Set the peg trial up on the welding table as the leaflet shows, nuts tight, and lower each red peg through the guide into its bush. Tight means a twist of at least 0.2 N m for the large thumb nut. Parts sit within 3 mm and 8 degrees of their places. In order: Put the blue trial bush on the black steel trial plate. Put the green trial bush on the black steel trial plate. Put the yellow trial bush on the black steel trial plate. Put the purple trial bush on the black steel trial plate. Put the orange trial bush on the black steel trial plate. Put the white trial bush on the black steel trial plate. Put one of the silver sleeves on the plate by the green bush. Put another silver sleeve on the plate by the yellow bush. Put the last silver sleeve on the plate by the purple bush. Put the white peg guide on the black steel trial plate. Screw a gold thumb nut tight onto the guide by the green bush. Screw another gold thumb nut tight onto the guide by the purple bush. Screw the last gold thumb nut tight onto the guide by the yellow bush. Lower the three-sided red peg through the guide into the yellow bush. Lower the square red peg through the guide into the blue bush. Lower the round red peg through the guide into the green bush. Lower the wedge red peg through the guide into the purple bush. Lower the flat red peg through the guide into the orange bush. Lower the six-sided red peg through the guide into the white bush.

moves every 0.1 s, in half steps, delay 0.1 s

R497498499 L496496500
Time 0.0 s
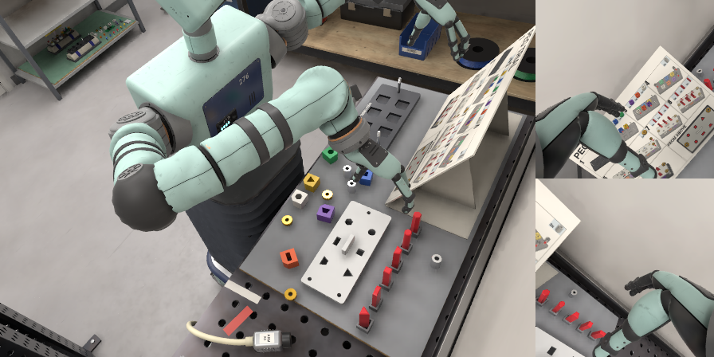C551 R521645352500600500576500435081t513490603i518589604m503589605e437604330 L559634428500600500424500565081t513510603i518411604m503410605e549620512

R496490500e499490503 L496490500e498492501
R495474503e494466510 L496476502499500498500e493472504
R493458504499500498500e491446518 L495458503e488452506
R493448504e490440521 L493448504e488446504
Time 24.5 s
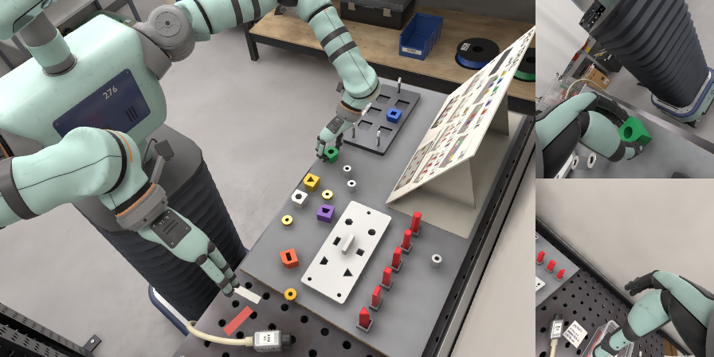C551 R454625313500600500576500435081t513490603i518589604m503589605e364578305 L503707431500600500582500557029t513481604i518440605m503439605e489620487

L497478499
L498470501
L498468501
L497472499
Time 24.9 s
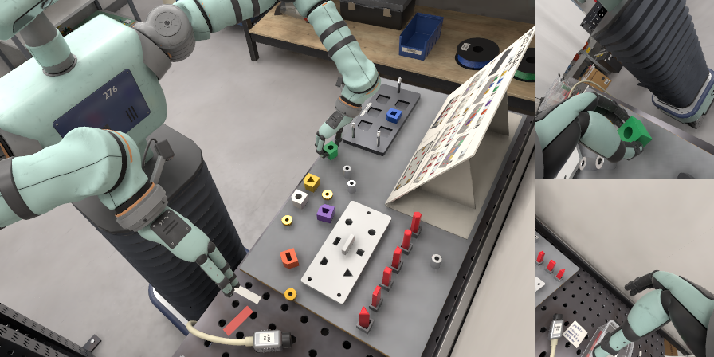C551 R454625313500600500576500435081t513490603i518589604m503589605e364578305 L503702431500600500582500557029t513481604i518440605m503439605e488618489

L496482500
hold
L497496499
hold
hold
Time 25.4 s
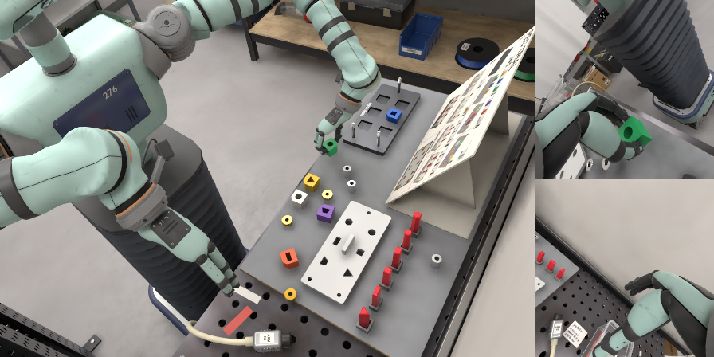C551 R454625313500600500576500435081t513490603i518589604m503589605e364578305 L503700431500600500582500557029t513481604i518440605m503439605e487616490

hold
L504492503500488500500
L513486504500474500500
L525478510500454500500t502483496
L534470514500434500500
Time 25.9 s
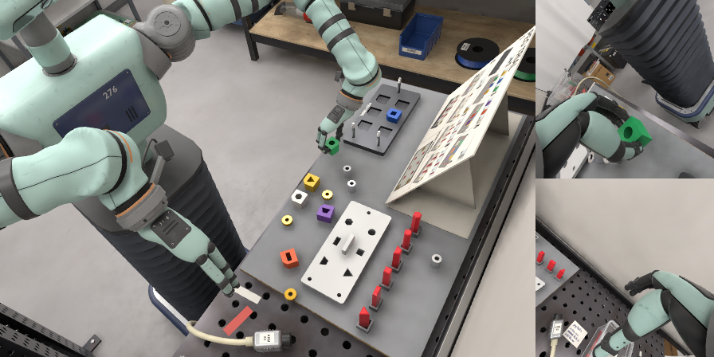C551 R454625313500600500576500435081t513490603i518589604m503589605e364578305 L505699431500600500577500564029t513481604i518440605m503439605e487615491

L539466516500424500500
L541464515499418498500
L544464516499416498500
L544464516499416498500
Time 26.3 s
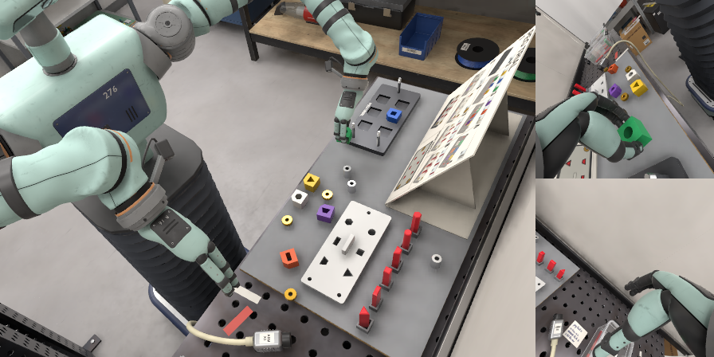C551 R454625313500600500576500435081t513490603i518589604m503589605e364578305 L514692435500600500530500595029t513481604i518440605m503439605e481609499

L546464515499416498500
L544464516500416500500
L541466515500420500500
L538468512499428498500
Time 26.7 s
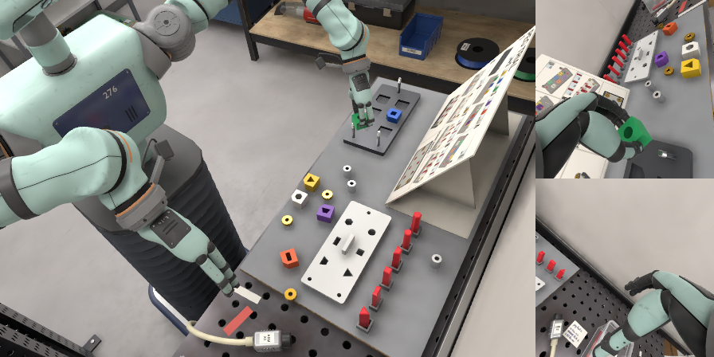C551 R454625313500600500576500435081t513490603i518589604m503589605e364578305 L525685438499600500466499594029t513481604i518440605m503439605e475603505

L529474508499446498500
L518482504501466497500
L507490501501484497500
hold
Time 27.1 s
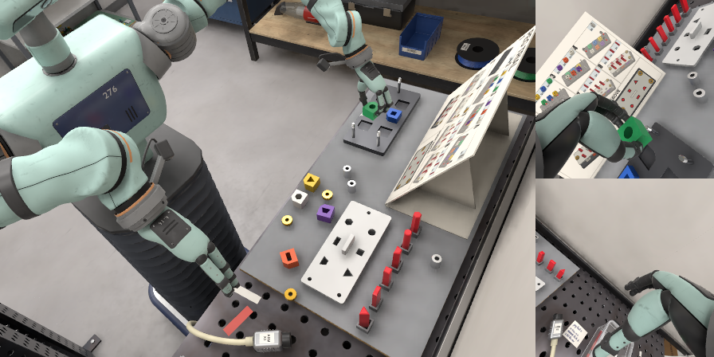C551 R454625313500600500576500435081t513490603i518589604m503589605e364578305 L531680440499600500431500572029t513481604i518440605m503439605e474601506

hold
L496496502
hold
R497498499 L497498499
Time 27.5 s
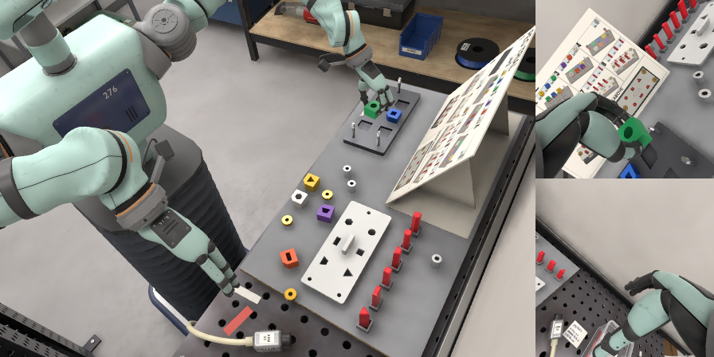C551 R454625313500600500576500435081t513490603i518589604m503589605e364578305 L532680440500600500429500571029t513481604i518440605m503439605e473601506

R497500499e504496500 Le506496495
Re504488498 L497498499e510488493
Re504484498 Le512484492
R496498500e504484500 Le511484490
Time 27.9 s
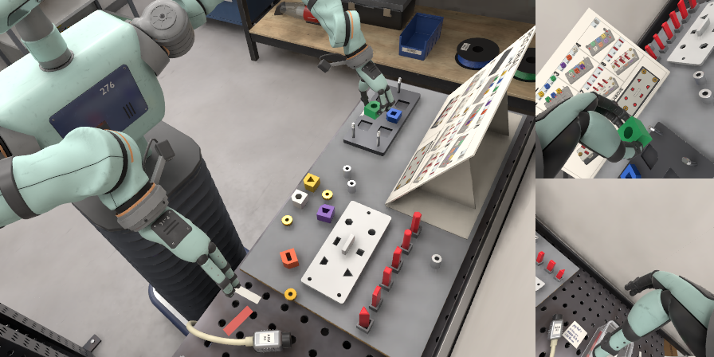C551 R454625313500600500576500435081t513490603i518589604m503589605e365576305 L532680440500600500429500571029t513481604i518440605m503439605e474599505

R496498500e504488500 L496496500e509486491
Re502492499 L497494499e506492495
hold
hold
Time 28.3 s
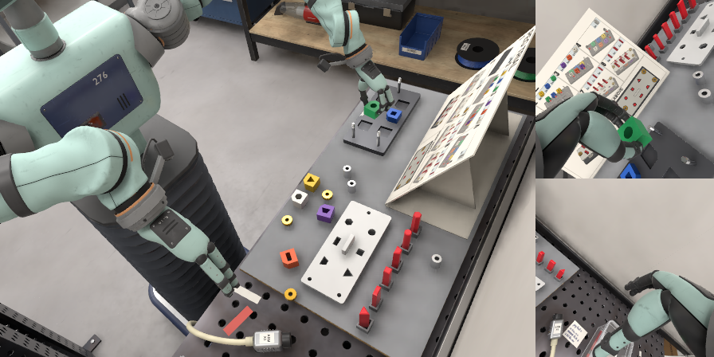C551 R454625313500600500576500435081t513490603i518589604m503589605e365573305 L532680440500600500429500571029t513481604i518440605m503439605e476596504

Lt503483496i499512497
hold
hold
L501498506500490500500
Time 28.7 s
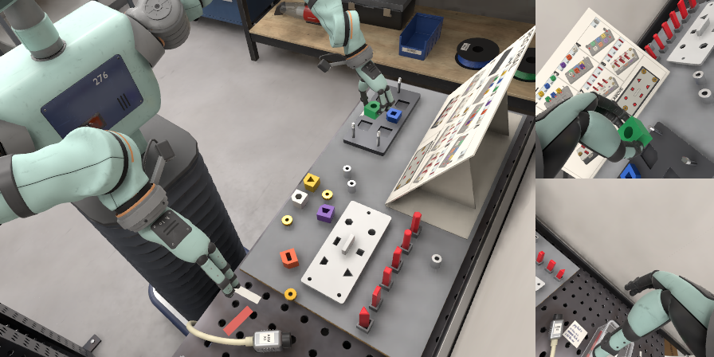C551 R454625313500600500576500435081t513490603i518589604m503589605e365573305 L532680440500600500429500571029t514481604i518440605m503440605e476596504

L509504513501476502500
L520510526500456504500
L529514535500438504500
L534518541502428504500
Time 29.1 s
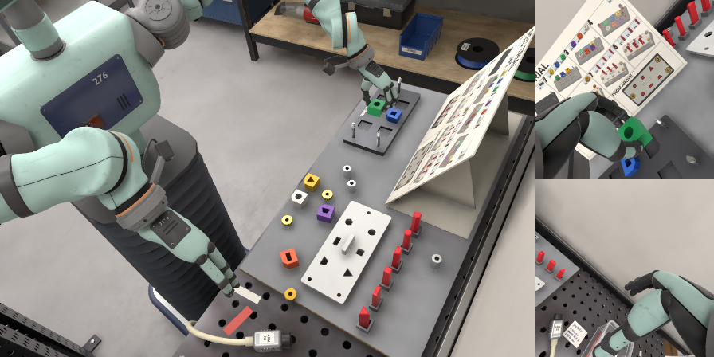C551 R454625313500600500576500435081t513490603i518589604m503589605e365573305 L535683445497600499414498551029t514481604i518440605m503440605e476597504

L539518545503422505500
L540520547504420507500
L539520545505420506500
L537520546507420505500t500483496m501505499
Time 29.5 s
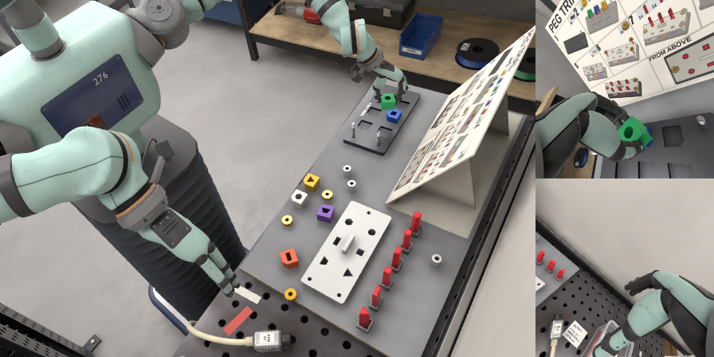C551 R454625313500600500576500435081t513490603i518589604m503589605e365573305 L544688455492600498401492494029t514481604i518440605m503440605e480601500

L537520546507420505500e531528451
L538520544510422506500e533530441
L535520543510426506500e533540436
L528526533507438505500e526546440
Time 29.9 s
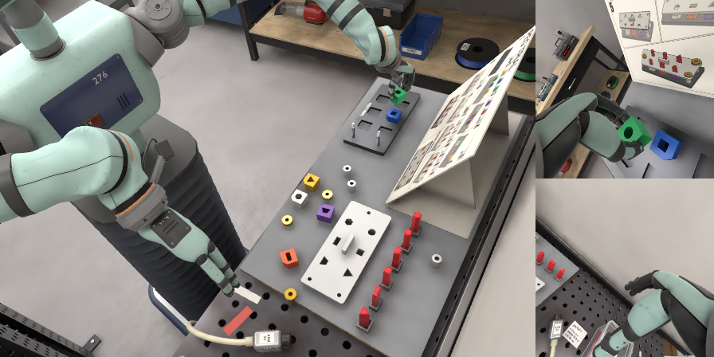C551 R454625313500600500576500435081t513490603i518589604m503589605e365573305 L553694465488599497422489438029t513481604i518440605m504439605e486607490

L519528524506454504500e522544442
L509524513505474502500
L500516504
L496506502
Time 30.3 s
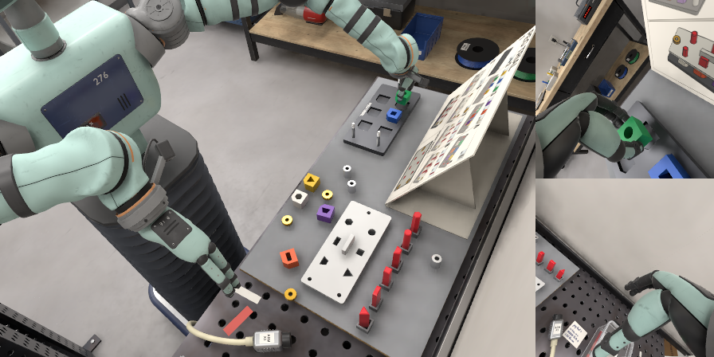C551 R454625313500600500576500435081t513490603i518589604m503589605e365573305 L557700470486599497444490418029t513481604i518440605m504439605e491615479

hold
hold
hold
hold
hold
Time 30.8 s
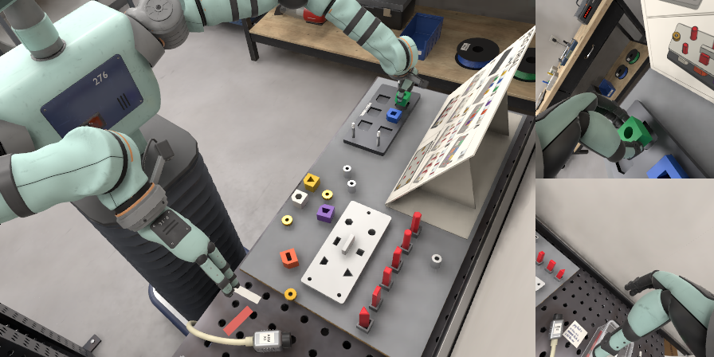C551 R454625313500600500576500435081t513490603i518589604m503589605e365573305 L557701470486599498444490418029t513481604i518440605m504439605e491617479

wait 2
L496494497
hold
L497496499
hold
L497500499500498500500
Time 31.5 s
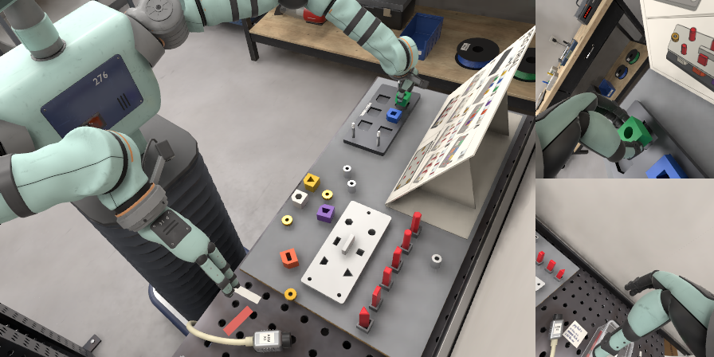C551 R454625313500600500576500435081t513490603i518589604m503589605e365573305 L557701470486599498444490418029t513481604i518440605m504439605e491617479

L498504501503498501500
L498506501
L498506501
L497504499502500499500
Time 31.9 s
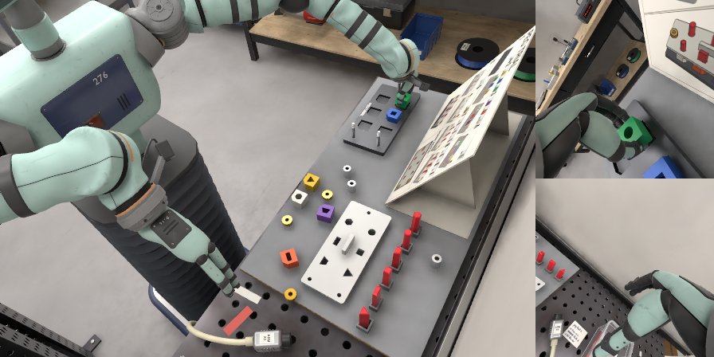C551 R454625313500600500576500435081t513490603i518589604m503589605e365573305 L558703470486599498445491417029t513481604i518440605m504439605e491618477

L497500499
hold
L500496500
L501498502500500496500
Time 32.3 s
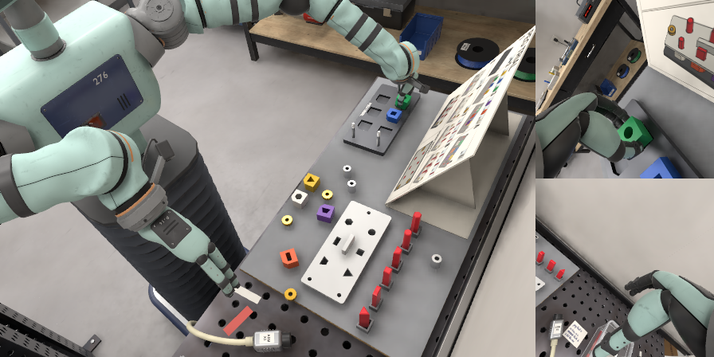C551 R454625313500600500576500435081t513490603i518589604m503589605e365573305 L558704470486599499445491417029t513481604i518440605m504439605e491619476

L496500500503500487500
L491502500503500483500
L491502500503500483500
L493502499503500487500
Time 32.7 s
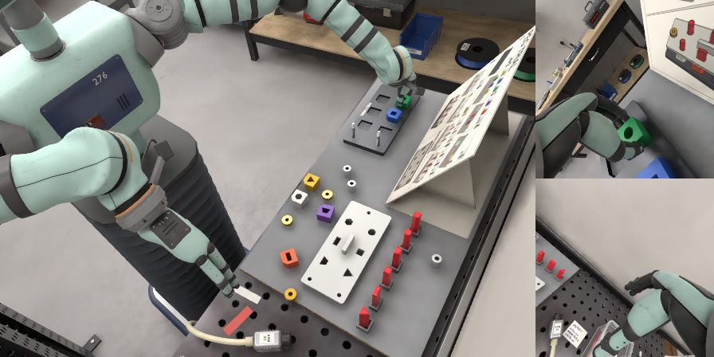C551 R454625313500600500576500435081t513490603i518589604m503589605e365573305 L558705470495600501444498417029t513482604i518441605m504440605e491618478

L495502498501500493500
L495500498
L496498500
L496498500
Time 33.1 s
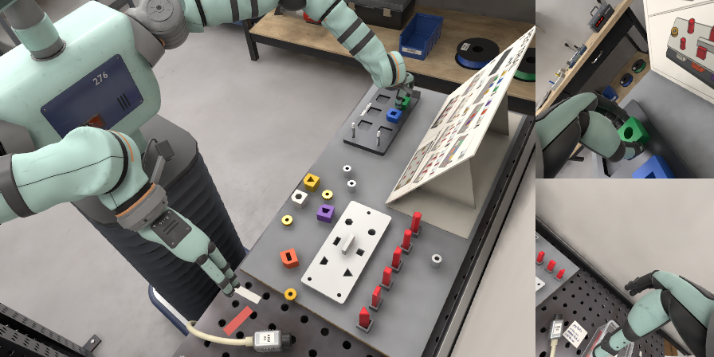C551 R454625313500600500576500435081t513490603i518589604m503589605e365573305 L557706470500600501444501417029t513482604i518441605m504440605e490618479

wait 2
Lt501491498i499505499m500503499
Lt499500500i500501500m500501500
Lt500501500i500499500m500499500
Lt500502500i500499500m500498500
Lt500502500i500498500m500497500
Lt500502500i500497500m500497500
Lt500502500m500498500
Li500499500
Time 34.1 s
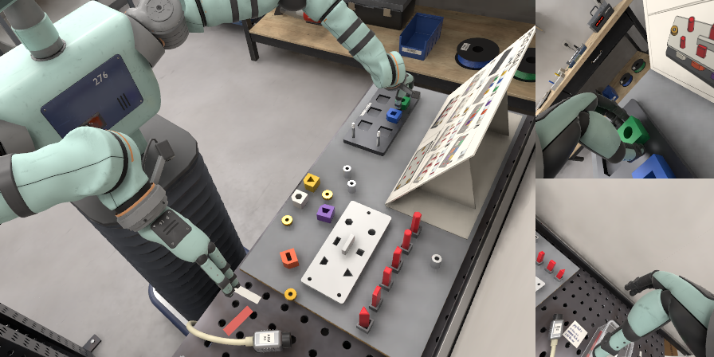C551 R454625313500600500576500435081t513490603i518589604m503589605e365573305 L557706470500600501444501417036t513485605i518437605m504436605e490618479

hold
L498494501
L498486501
L496476500
L495458498500502500500i500499500
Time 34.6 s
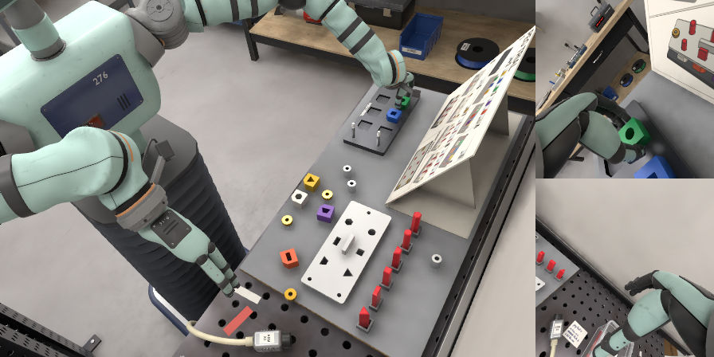C551 R454625313500600500576500435081t513490603i518589604m503589605e365573305 L557704470500600501444501417037t513486605i518436605m504436605e490617479

L490440494500504500500
L474440480500514500500
L454456463501528502500
L435474448501540502500
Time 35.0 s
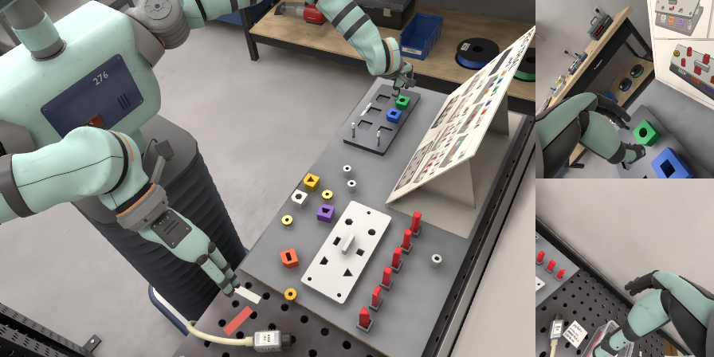C551 R454625313500600500576500435081t513490603i518589604m503589605e365573305 L553694466500600501437501422038t513486605i518435605m504436605e489610485

L422488434498548501500
L416494428498552501500
L415496426499554503500
L415498424499556503500t500505500i500495500m499494500e496488504
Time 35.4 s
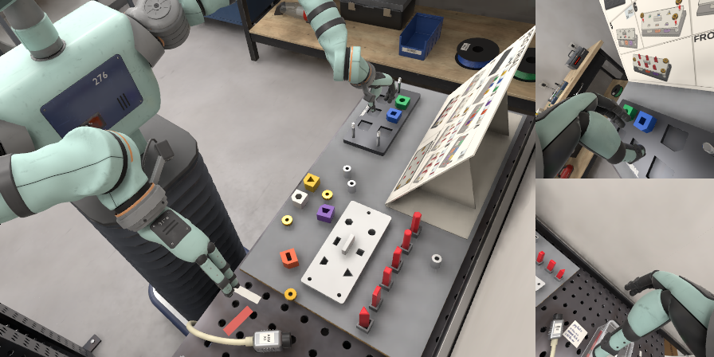C551 R454625313500600500576500435081t513490603i518589604m503589605e365573305 L537691452501600501413501450038t513486605i518435605m504436605e485604492

L413498425499556503500
L414498427499554503500t500505500
L415496426498554501500i500498500
L414496427498554501500
